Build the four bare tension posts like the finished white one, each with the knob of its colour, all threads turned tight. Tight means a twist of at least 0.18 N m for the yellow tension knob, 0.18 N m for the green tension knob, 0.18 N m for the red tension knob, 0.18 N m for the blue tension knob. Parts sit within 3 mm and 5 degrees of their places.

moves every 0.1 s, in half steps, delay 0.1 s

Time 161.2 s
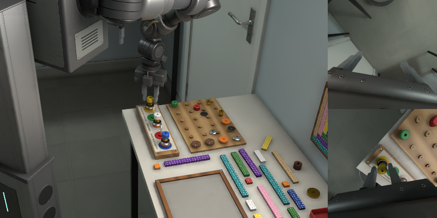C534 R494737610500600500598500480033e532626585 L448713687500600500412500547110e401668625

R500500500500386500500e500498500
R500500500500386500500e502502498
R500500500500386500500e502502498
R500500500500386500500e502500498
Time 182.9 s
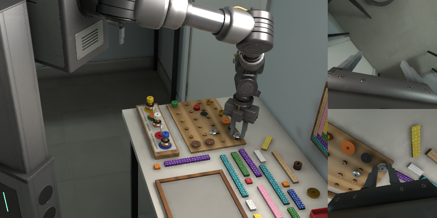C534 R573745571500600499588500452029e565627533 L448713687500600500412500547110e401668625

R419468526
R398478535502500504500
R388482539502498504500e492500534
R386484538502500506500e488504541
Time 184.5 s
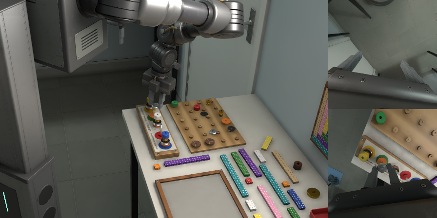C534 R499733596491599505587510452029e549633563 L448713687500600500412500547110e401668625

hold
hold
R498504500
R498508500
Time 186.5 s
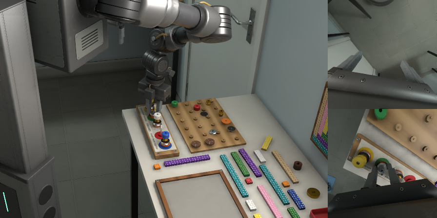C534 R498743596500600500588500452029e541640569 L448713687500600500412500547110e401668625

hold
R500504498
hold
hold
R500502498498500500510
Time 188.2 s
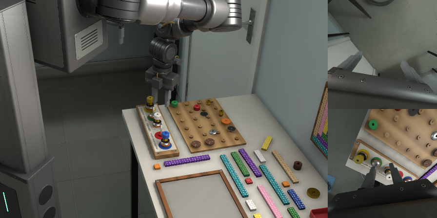C534 R507730594500600500588500452039e550629565 L448713687500600500412500547110e401669625

R613516480
R613518478e537484438
R613520480e531482445
R613520480
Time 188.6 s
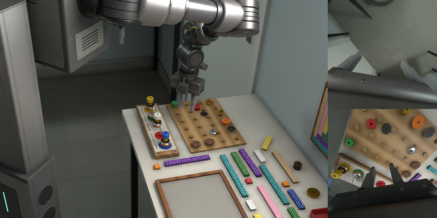C534 R530733590500600500588500452039e559626551 L448713687500600500412500547110e401668625

R615520480
R613520480
R605518481
R593516483
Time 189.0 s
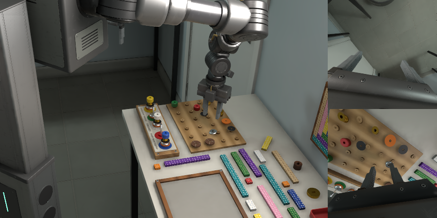C534 R553737586500600499588500452039e563625543 L448713687500600500412500547110e401668625

R573512488
R548508492
R524502495
R508500498
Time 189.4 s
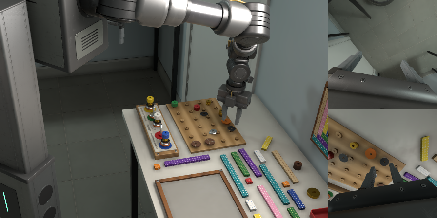C534 R569740583500600500588500452039e564626541 L448713687500600500412500547110e401668625

hold
hold
R500504500
R500520500
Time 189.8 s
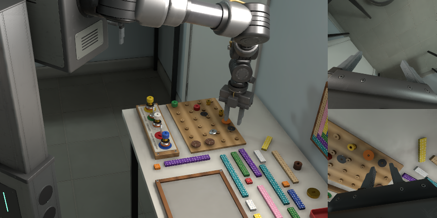C534 R570740583500600500588500452039e564626541 L448713687500600500412500547110e401668625

R500538500
R498544500
R498536500
R500520500
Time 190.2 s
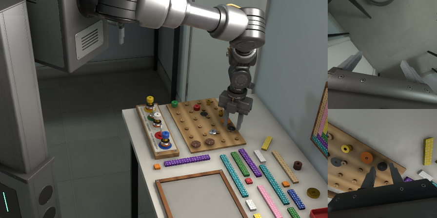C534 R570747583500600499588500452039e561630543 L448713687500600500412500547110e401668625

R500506500
hold
hold
hold
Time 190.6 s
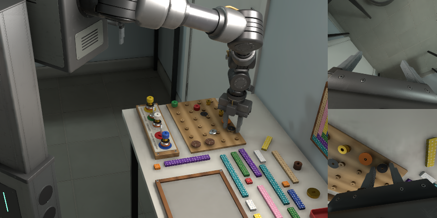C534 R570748583500600500588500452039e560632543 L448713687500600500412500547110e401668625

R500500500500500500461
hold
hold
hold
hold
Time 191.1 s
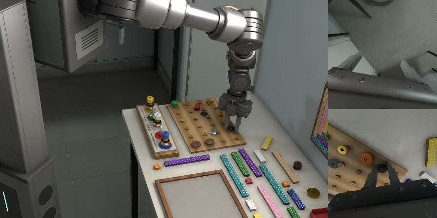C534 R570748583500600500588500452028e560632543 L448713687500600500412500547110e401668625

hold
R500488500
R500470500
R490458502
R468456506502500502500
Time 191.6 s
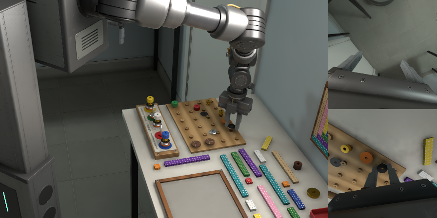C534 R570745583500600500588499452028e561630542 L448713687500600500412500547110e401668625

R439462509e510472496
R415472516502500504500
R399480519502500504500
R391482521502500506500
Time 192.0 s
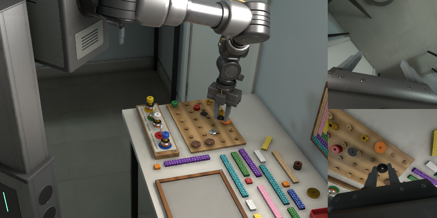C534 R557738585499600501588502452028e564625541 L448713687500600500412500547110e401668625

R391482521
R393482519502500504500
R391482519502500504500
R391482519502500506500e480506543
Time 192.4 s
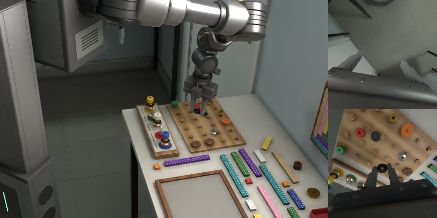C534 R535734589496600503588505452028e562626545 L448713687500600500412500547110e401668625

R391486519502500506500
R391490521502500506500
R395496519502500504500
R405502517502500504500
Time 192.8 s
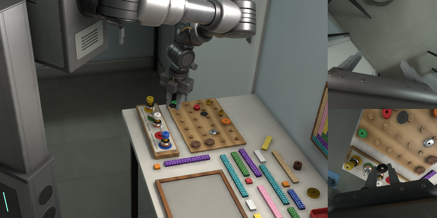C534 R513732593492600504587509452028e557628554 L448713687500600500412500547110e401668625

R423506512
R446506507502500502500
R468504504
R488502501
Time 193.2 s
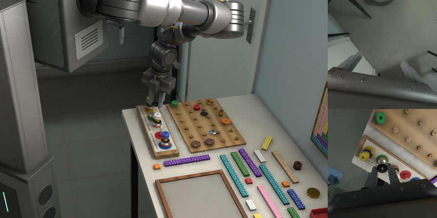C534 R498733596491599505587510452028e549634563 L448713687500600500412500547110e401668625

hold
hold
R500502500
R500506500
R500510500
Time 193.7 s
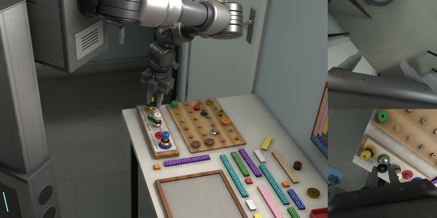C534 R498733596491599505587511452028e549634563 L448713687500600500412500547110e401668625

R500512500
R500512500
R500512500
R502512500
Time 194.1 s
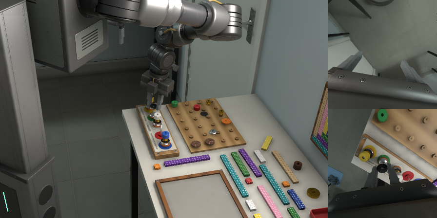C534 R498735596491599505587511452028e549635563 L448713687500600500412500547110e401668625

R502512498
R502512498
R502512498
R502512498498500496500
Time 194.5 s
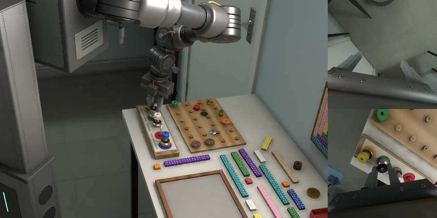C534 R498738596490599505587511452028e548637562 L448713687500600500412500547110e401668625

R500512500494500492500e481500527
R500512500494500490500
R500512500494500490500
R500512500496500490500
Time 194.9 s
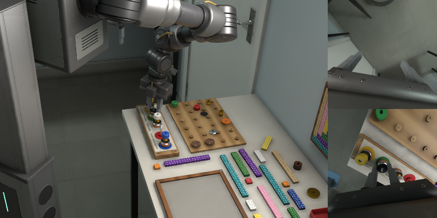C534 R498740596495600503588506452028e545637566 L448713687500600500412500547110e401668625

R500512500496500492500
R500510498
R500506500
R500502500
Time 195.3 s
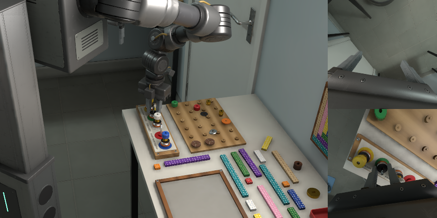C534 R498743596500600500588500452028e542639569 L448713687500600500412500547110e401668625

R500502500
hold
hold
R500500500
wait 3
R500500500500500500510
R500500500500500500508
hold
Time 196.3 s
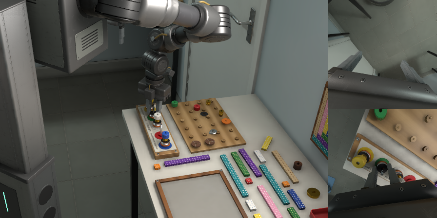C534 R498743596500600500588500452028e542639569 L448713687500600500412500547110e401668625

hold
R500496500
R500476500
R500452500
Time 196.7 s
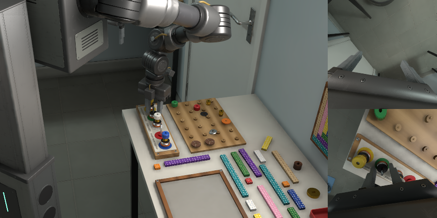C534 R498743596500600500588500452036e542639569 L448713687500600500412500547110e401668625

R510440502
R524442503
R558462511
R589486514
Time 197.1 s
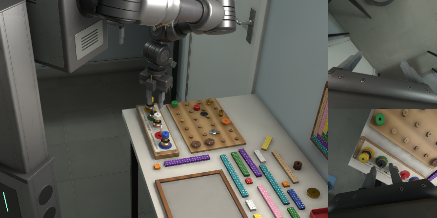C534 R500732596500600500588500452036e545632569 L448713687500600500412500547110e401668625

R611506518
R619514518
R619520520
R615522520e515490481
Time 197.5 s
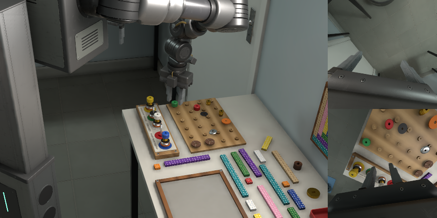C534 R520731600500600500588500452036e553628561 L448713687500600500412500547110e401668625

R615522520
R617522520
R611522518
R605520519
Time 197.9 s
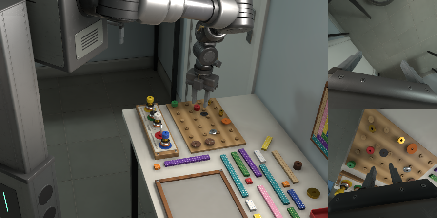C534 R544736604500600500588500452036e555627558 L448713687500600500412500547110e401668625

R581516514
R556510509
R530506505
hold
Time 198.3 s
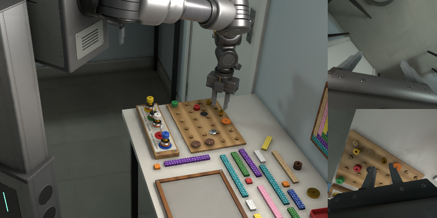C534 R561739607499600500588500452036e553629561 L448713687500600500412500547110e401668625

hold
hold
R500516500500500500491
R500534500
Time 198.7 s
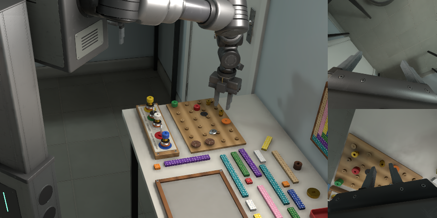C534 R562740607500600500588500452036e552630561 L448713687500600500412500547110e401668625

R498540500
R498532500
R500516500
hold
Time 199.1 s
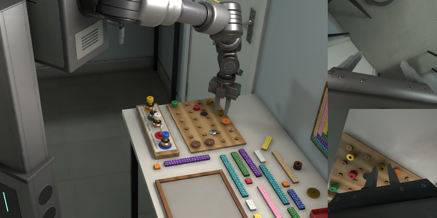C534 R563746607500600500588500452027e548635563 L448713687500600500412500547110e401668625

hold
hold
R500500500500500500473
hold
hold
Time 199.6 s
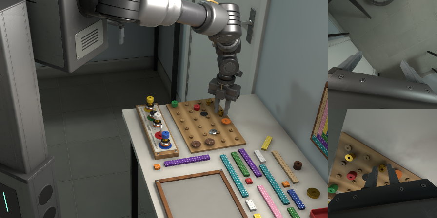C534 R563747607500600500588500452027e548635563 L448713687500600500412500547110e401668625

hold
hold
hold
R498488500
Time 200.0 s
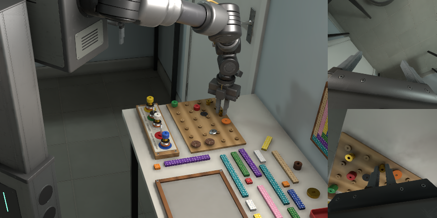C534 R563747607500600500588500452017e548636564 L448713687500600500412500547110e401668625

R500470500
R488454497
R462454492
R434462489
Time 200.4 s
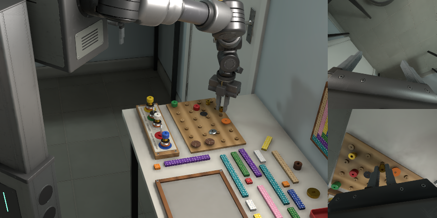C534 R562742607500600500588500452017e551631562 L448713687500600500412500547110e401668625

R409472485500500502500
R393476483
R387478480502500504500e508490492
R389480480
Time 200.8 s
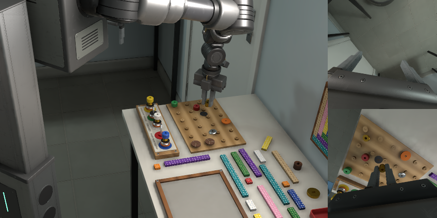C534 R545736604500600500588501452017e555627557 L448713687500600500412500547110e401668625

R389480480
R387482480500500504500
R387486480
R391494481502500504500
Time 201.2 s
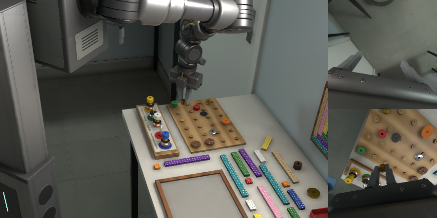C534 R522732600498600502588503452017e555627559 L448713687500600500412500547110e401668625

R399500483
R417504486
R440506489
R466504494
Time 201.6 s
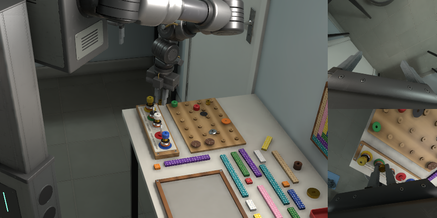C534 R502731597496600503588505452017e549632565 L448713687500600500412500547110e401668625

R486502497
hold
hold
hold
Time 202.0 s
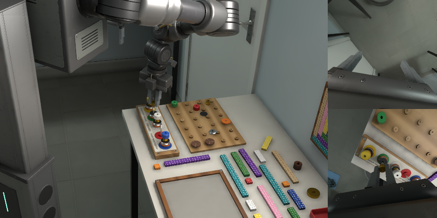C534 R498732596496600503588505452017e547633566 L448713687500600500412500547110e401668625

R500502502
R500506502e498498504
R500510500
R500510500
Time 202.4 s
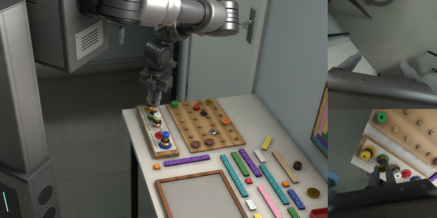C534 R498733596496600502588505452017e547634567 L448713687500600500412500547110e401668625

R500512498
R502512498
R502512498
R502512500
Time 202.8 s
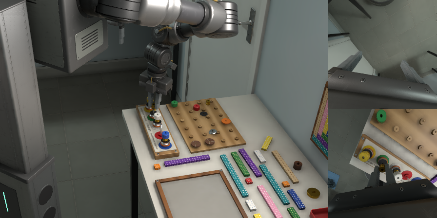C534 R498735596496600502588505452017e546635567 L448713687500600500412500547110e401668625

R502514500
R502514498
R502512498498500498500
R500512500498500496500
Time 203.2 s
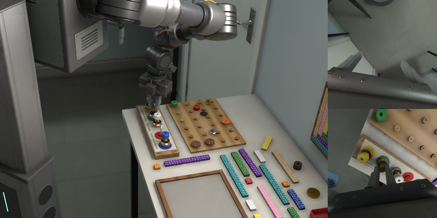C534 R498737596496600503588505452017e546636566 L448713687500600500412500547110e401668625

R500512500496500494500
R500510500496500492500
R500508500
R500508500
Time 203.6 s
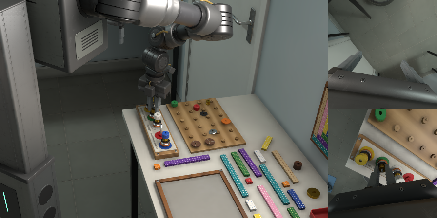C534 R498740596500600500588500452017e543638569 L448713687500600500412500547110e401668625

hold
hold
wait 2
R500502500500500500518
hold
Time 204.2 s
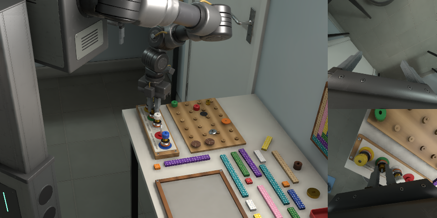C534 R498740596500600500588500452017e542638569 L448713687500600500412500547110e401668625

hold
hold
hold
hold
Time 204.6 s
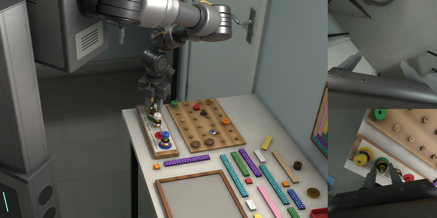C534 R498741596500600500588500452035e542638569 L448713687500600500412500547110e401668625

R500486500
R500462500
R506446508500488500500
R519448523498468500500
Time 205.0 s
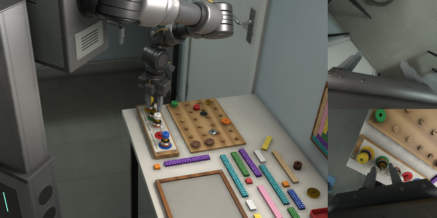C534 R498736596500600501588500452035e543637569 L448713687500600500412500547110e401668625

R540466546498442500500
R561492569500414500500e499456524
R570516582500398500500
R570536582500396500500
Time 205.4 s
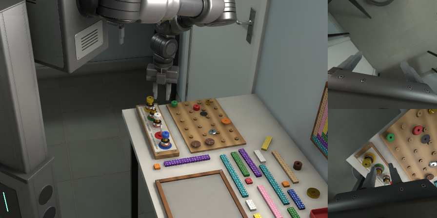C534 R507731606500600500600500497035e545628572 L448713687500600500412500547110e401668625

R557544567500412500500
R542538548502436500500
R525526529502462500500
R511512513
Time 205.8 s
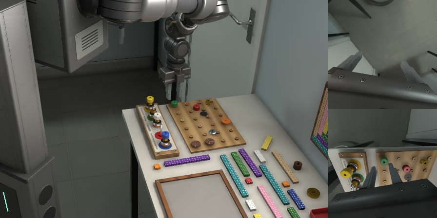C534 R517739619500600500587500549035e539627579 L448713687500600500412500547110e401669625

hold
hold
R498500500500500500500
hold
R500502500
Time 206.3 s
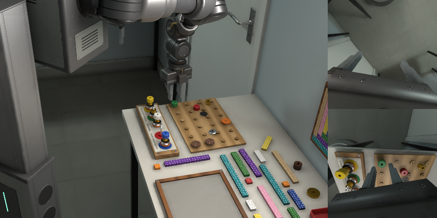C534 R518740620500600500585500552035e537628579 L448713687500600500412500547110e401669625

R500516498
R498534498
R498540498
R500534500
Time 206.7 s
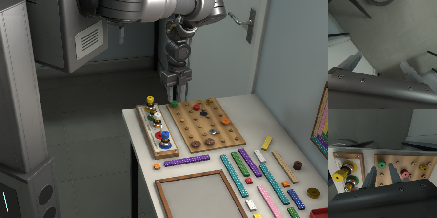C534 R518743620500600500585500552035e536630580 L448713687500600500412500547110e401669625

R500520502
hold
hold
hold
